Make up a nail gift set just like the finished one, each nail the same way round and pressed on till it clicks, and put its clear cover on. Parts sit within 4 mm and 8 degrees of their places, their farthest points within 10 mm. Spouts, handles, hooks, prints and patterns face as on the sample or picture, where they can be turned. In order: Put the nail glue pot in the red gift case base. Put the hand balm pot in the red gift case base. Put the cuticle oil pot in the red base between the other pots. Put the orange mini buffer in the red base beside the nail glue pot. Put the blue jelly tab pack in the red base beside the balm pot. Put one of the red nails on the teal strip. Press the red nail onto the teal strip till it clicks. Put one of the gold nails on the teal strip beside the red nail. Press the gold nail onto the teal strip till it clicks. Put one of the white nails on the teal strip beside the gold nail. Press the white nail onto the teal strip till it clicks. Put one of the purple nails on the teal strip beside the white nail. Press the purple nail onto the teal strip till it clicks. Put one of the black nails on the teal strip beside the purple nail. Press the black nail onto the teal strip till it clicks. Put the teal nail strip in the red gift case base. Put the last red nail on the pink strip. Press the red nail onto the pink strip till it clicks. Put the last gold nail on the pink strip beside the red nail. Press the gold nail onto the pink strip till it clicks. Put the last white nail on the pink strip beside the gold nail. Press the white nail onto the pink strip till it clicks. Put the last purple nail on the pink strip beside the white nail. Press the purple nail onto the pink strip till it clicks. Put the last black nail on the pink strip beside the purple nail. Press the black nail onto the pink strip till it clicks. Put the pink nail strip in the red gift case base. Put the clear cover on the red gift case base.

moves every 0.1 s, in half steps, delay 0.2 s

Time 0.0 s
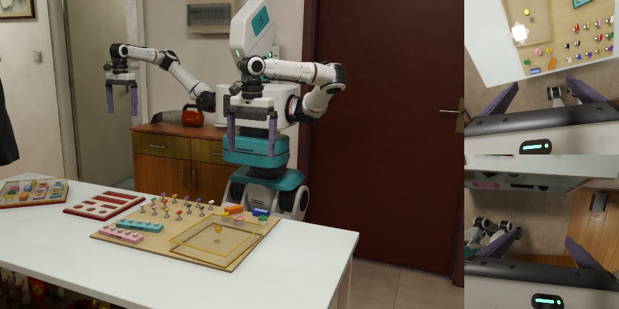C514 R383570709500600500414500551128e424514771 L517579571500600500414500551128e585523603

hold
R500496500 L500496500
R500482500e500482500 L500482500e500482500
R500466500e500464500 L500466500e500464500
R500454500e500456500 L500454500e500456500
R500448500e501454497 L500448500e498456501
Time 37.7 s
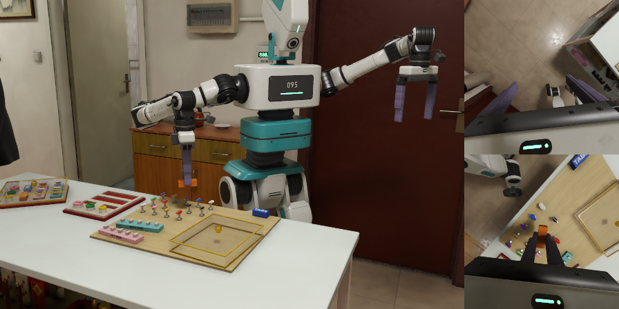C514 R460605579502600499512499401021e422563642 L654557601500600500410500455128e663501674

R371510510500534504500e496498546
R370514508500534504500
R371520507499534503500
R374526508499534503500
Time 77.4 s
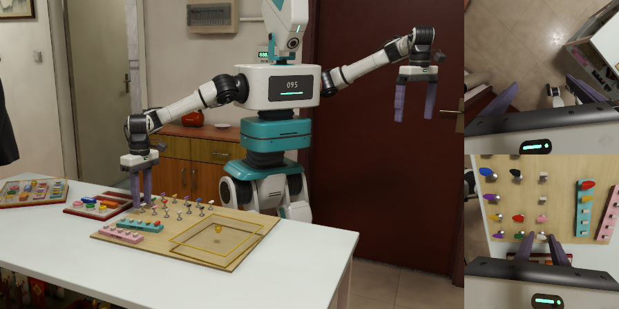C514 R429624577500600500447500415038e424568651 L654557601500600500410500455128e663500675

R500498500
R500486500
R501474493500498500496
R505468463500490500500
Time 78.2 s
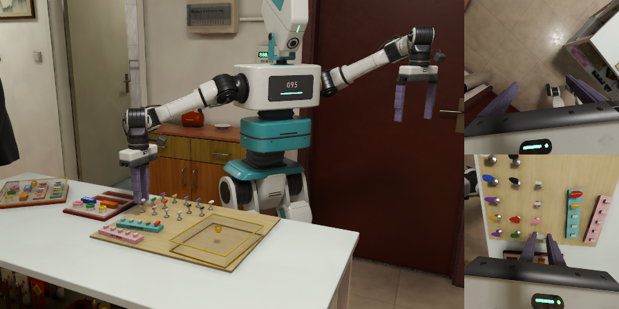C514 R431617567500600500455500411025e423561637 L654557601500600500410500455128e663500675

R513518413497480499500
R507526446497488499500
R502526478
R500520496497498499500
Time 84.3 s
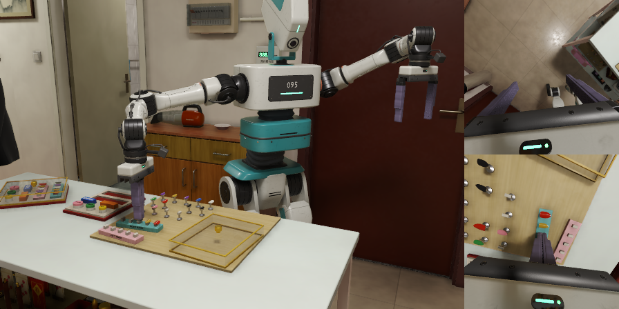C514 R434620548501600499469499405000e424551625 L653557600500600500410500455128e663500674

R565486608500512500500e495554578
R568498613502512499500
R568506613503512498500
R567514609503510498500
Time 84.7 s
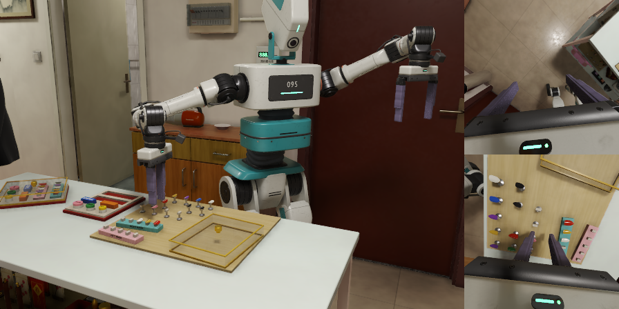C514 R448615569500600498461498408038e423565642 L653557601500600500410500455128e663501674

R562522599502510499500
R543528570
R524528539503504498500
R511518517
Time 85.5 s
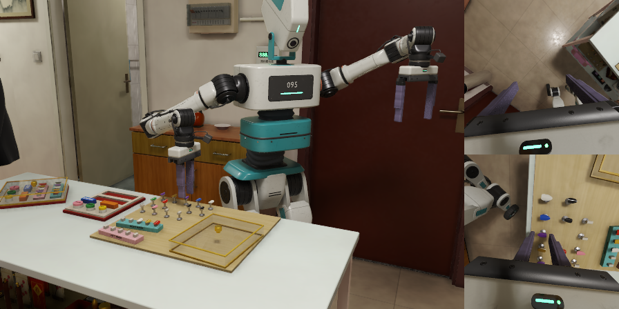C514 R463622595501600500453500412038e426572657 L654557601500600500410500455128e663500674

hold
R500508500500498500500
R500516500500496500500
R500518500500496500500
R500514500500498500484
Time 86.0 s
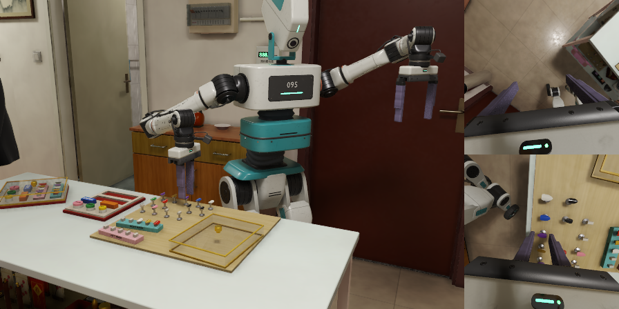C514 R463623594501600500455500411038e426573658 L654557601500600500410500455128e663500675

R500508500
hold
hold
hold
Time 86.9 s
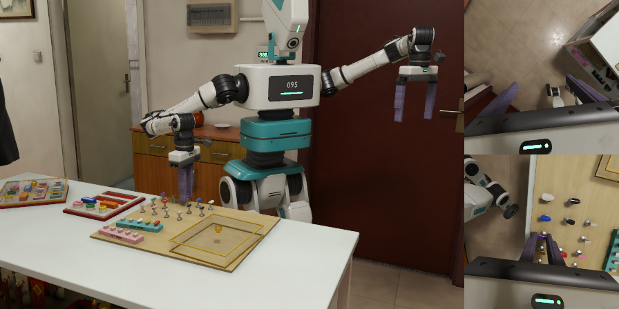C514 R463624594501600500454500411024e426573658 L653557601500600500410500455128e663500674

R469470460500570500500e488476470
R461478451500588500500e492482465
R458484450500596500500e491476464
R457488448500598500500e492478465
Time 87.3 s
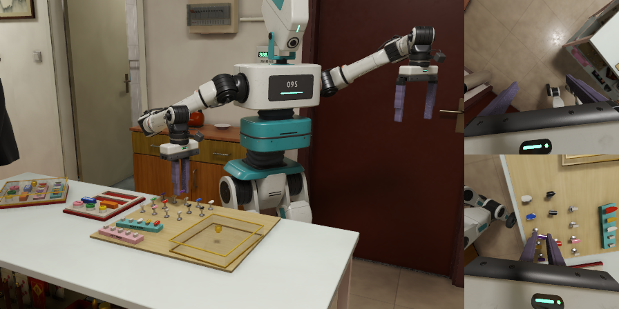C514 R456617586501600500414500449024e424570652 L653557601500600500410500455128e663500675

R457492448500598500500e498490464
R459494447500598500500e500490463
R459498447501598502500e494474464
R459500447500598500500e495474466
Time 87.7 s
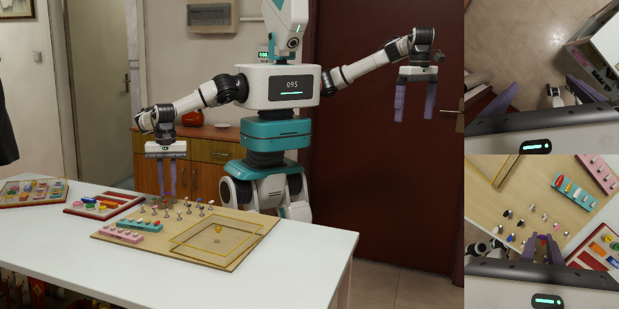C514 R448615575501600500401501512024e423566644 L654557601500600500410500455128e663500675

R457500448498598501500e499482466
R458502445498598501500 L500500500
R459504447500598500500
R459508447500598500500
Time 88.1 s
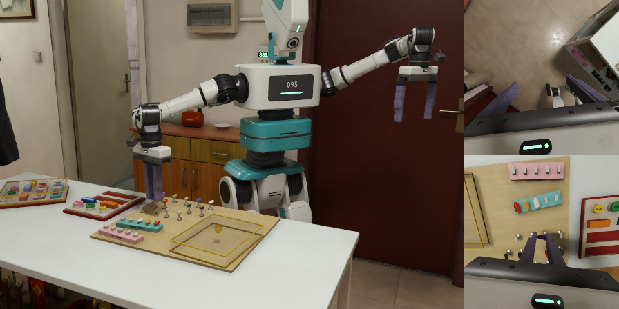C514 R439616564501600500435500576024e423561636 L654557601500600500410500455128e663500675

R459510447498598501500
R460514449499594503500e505472463
R464520456499584503500e504468466
R476526470498556501500
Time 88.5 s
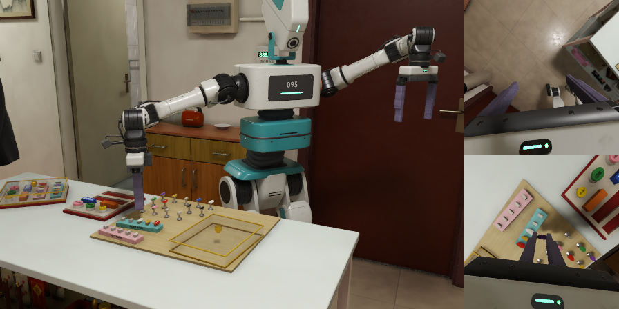C514 R430618552501600500504500600024e424556627 L654557601500600500410500455128e663500675

R490528485497526499500
R497518495498508501500
R499508498500502500500
hold
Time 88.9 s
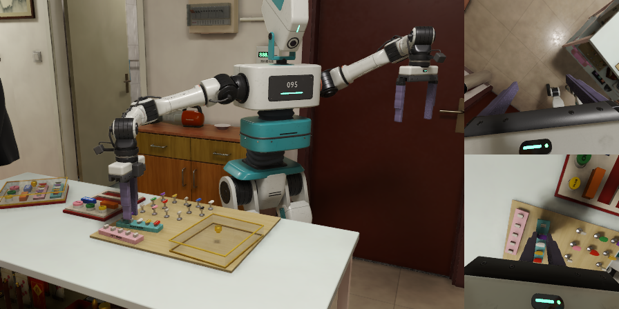C514 R427623548500600500531500595024e425554623 L654557601500600500410500455128e663500675

hold
R499506503498500501496
R498512505500500500509
R499514503
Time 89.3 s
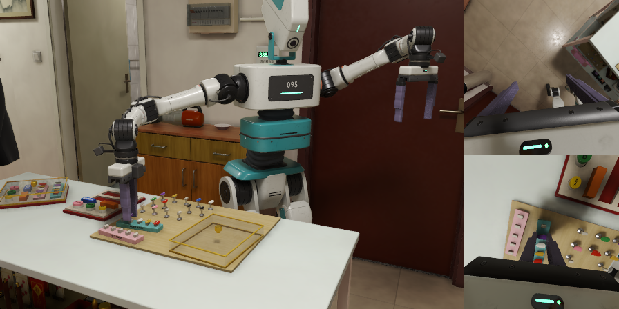C514 R426624548500600500531500595024e425554624 L654557601500600500410500455128e663500675

R500512500500500500500
R500510500
R500510500500500500509
R500508500500500500509
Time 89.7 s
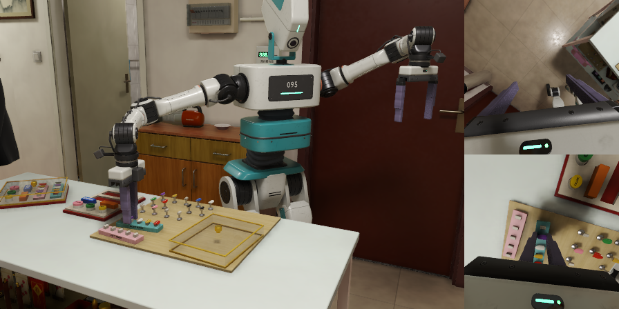C514 R426626549500600500531500595025e425555624 L654557601500600500410500455128e663500674

R500504500500500500510
R500504500500500500507
hold
R499498503
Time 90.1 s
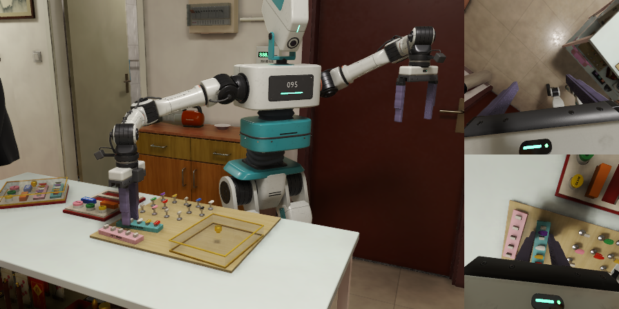C514 R426626548500600500531500595034e425554623 L654557601500600500410500455128e663500674

R499492503
R500486500
R500484500
hold
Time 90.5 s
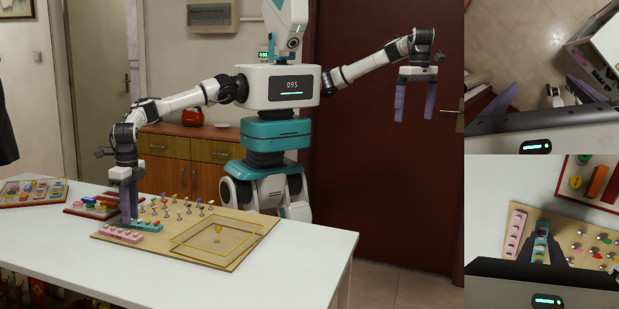C514 R426625549500600500531500595032e425555624 L654557601500600500410500455128e663500675

R500496500
hold
hold
hold
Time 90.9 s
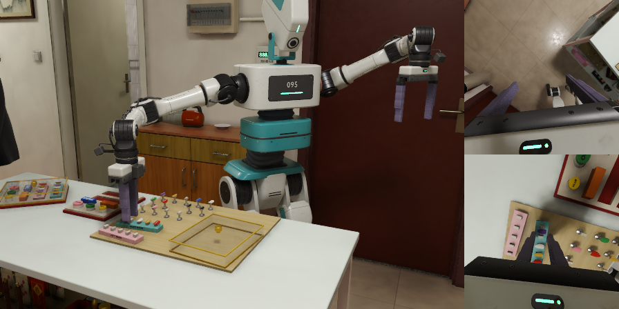C514 R426623549500600500531500595032e425554624 L654557601500600500410500455128e663500675

hold
hold
hold
hold
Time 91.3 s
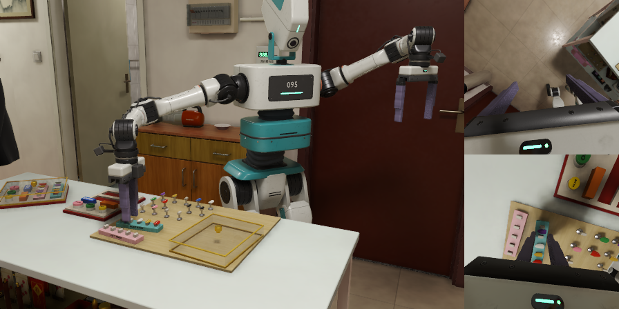C514 R426623549500600500531500595032e425554624 L654557601500600500410500455128e663500675

hold
hold
hold
hold
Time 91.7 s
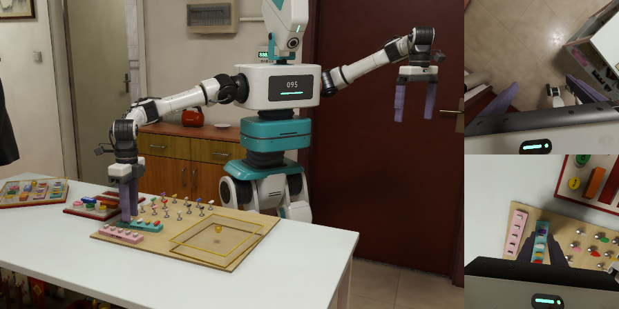C514 R426623549500600500531500595032e425554624 L654557601500600500410500455128e663500675

R492504502
R484508504500498500500
R486512503
R491512500
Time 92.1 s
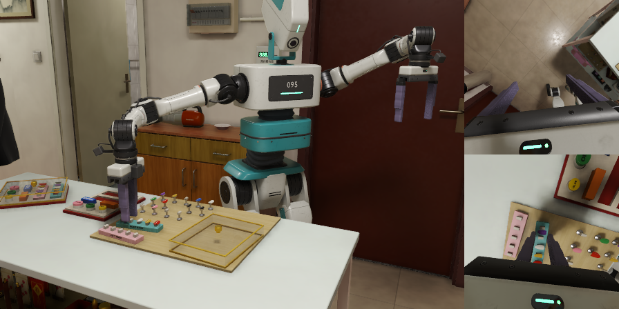C514 R425624549500600500530500595032e425555624 L654557601500600500410500455128e663500675

R496510500
R498508501
R500504500
hold
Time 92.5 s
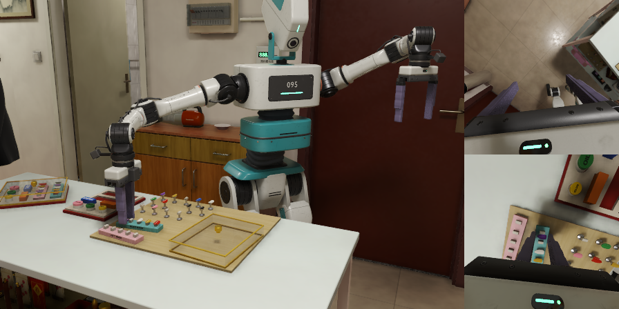C514 R423626549500600500530500595032e425555624 L654557601500600500410500455128e663500675

R500502500500498500490
hold
hold
hold
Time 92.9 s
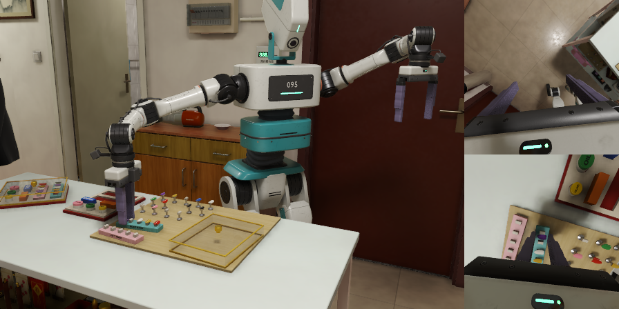C514 R423626549500600500529500596032e425555624 L654557601500600500410500455128e663500675

hold
hold
R500498500
R500490500500502500497
R500480500
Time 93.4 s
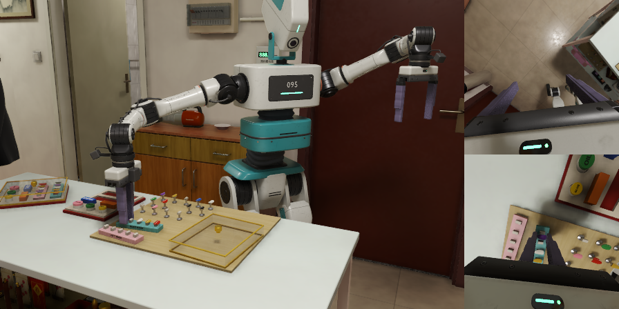C514 R423626549500600500529500596024e425555624 L654557601500600500410500455128e663500675

R500476500
R500480500
R500490500
hold
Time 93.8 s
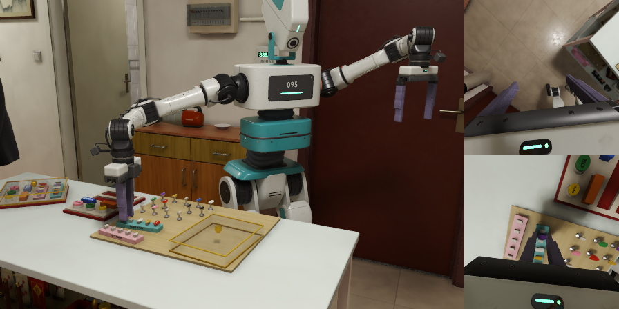C514 R423622549500600500530500595024e425555625 L654557601500600500410500455128e663500675

hold
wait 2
R499500498
hold
hold
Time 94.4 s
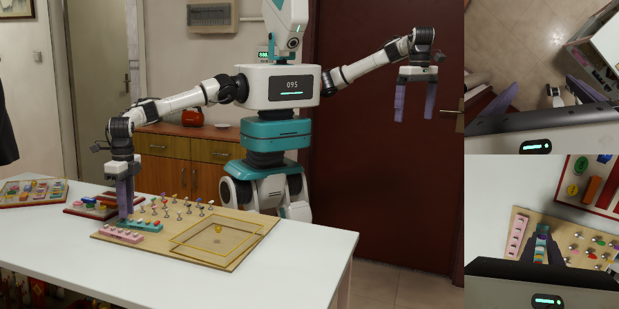C514 R423621549500600500530500595024e425555624 L654557601500600500410500455128e663500675

hold
R500492504500486500500
R501486511500468500500
R504486520500442500500e495506519
R507488528500420500500e493508524
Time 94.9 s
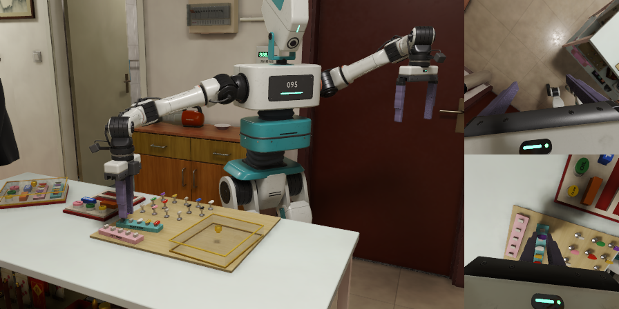C514 R423620550500600500519500598024e425556625 L654557601500600500410500455128e663500674

R506492531500406500500
R507494533500400500500
R510496534502398499500
R508498535502398499500
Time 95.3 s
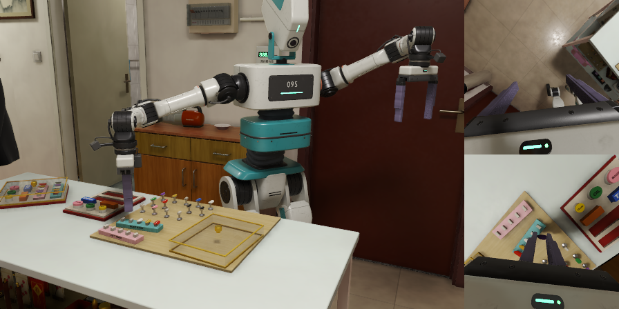C514 R425618557500600499453501588024e423559632 L654557601500600500410500455128e663500675

R508500535500398500500e492504532
R508500535500398500500e492500532
R508500535501398502500e494500531
R507502533500398500500
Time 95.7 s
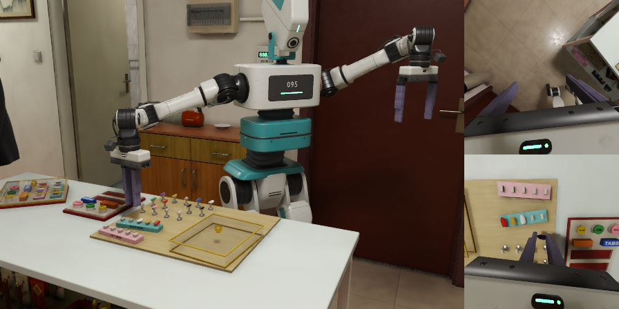C514 R426617563501600499408501539024e422560639 L654557601500600500410500455128e663500674

R507506533500396500500
R509506532500398500500
R509508532500402500500
R508512530502410499500
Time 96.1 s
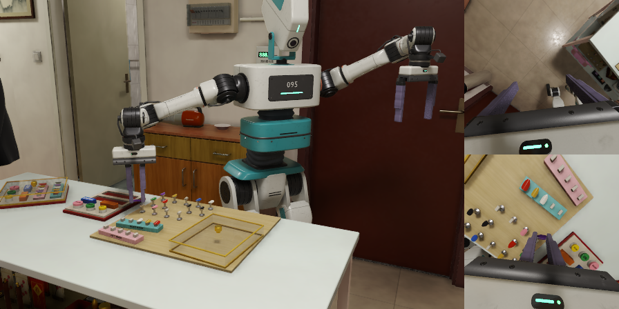C514 R428618572500600499411500454024e421562646 L654557601500600500410500455128e663500674

R505516522500434500500e504514520
R502516512500460500500e505516513
R501510506500482500500
hold
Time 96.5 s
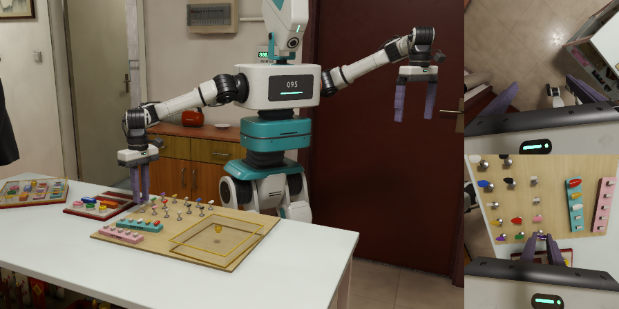C514 R429621576501600500445500416024e422564651 L654557601500600500410500455128e663500675

hold
R500500500500500500500
hold
R500500500500500500496
R500506500500500500509
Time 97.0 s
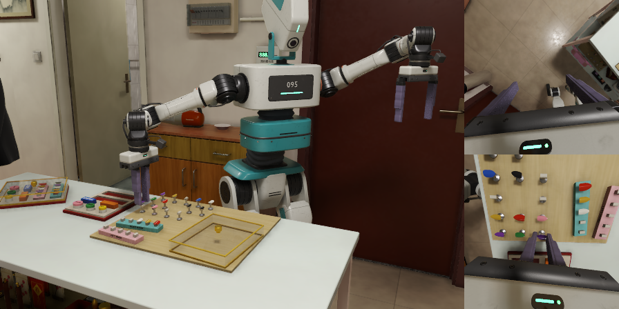C514 R429622577501600500447500415024e422564651 L654557601500600500410500455128e663500675

R500510500
R500508500
R499504498500500500512
hold
R502498499
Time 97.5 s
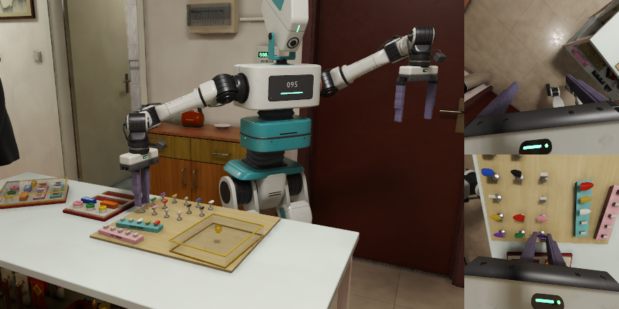C514 R429623577501600500447500415035e422564651 L654557601500600500410500455128e663500675

R502492499
R500484500
R500480500
R500482500
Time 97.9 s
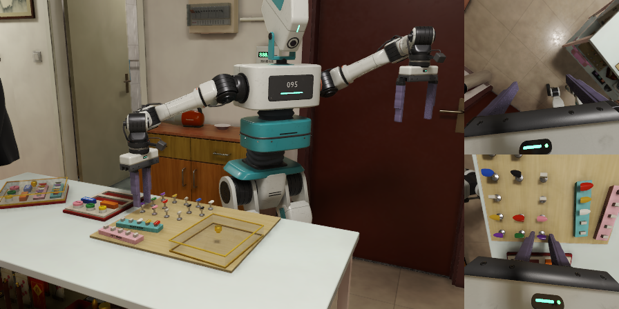C514 R429622577501600500447500415036e422564651 L654557601500600500410500455128e663500675

R500490500
hold
hold
R498498501497500495500
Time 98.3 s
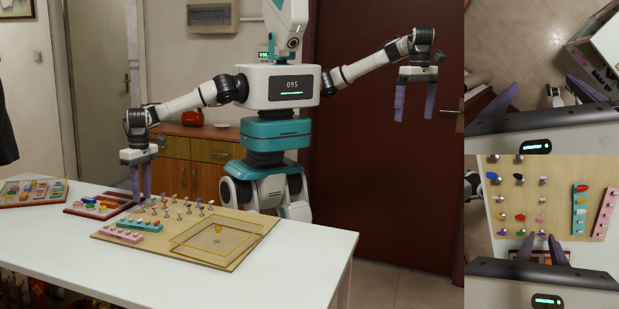C514 R429619577501600500447500415036e422564651 L654557601500600500410500455128e663500674

R498496501494500490500
R500494500490502485500
R502494499487502480500
R500494500485500476500
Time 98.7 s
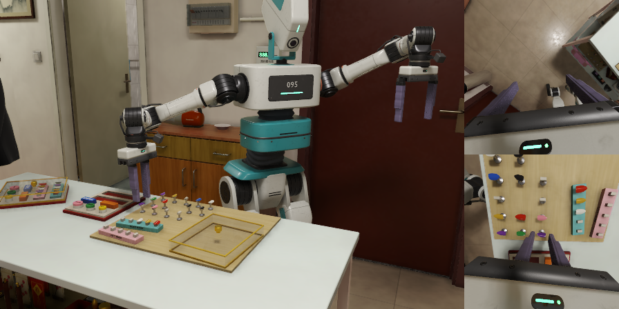C514 R429618577508600495447500415036e423566654 L654557601500600500410500455128e663500674

R500494500484500475500
R500494500482500471500
R500496500481500469500
R502498499481500469500
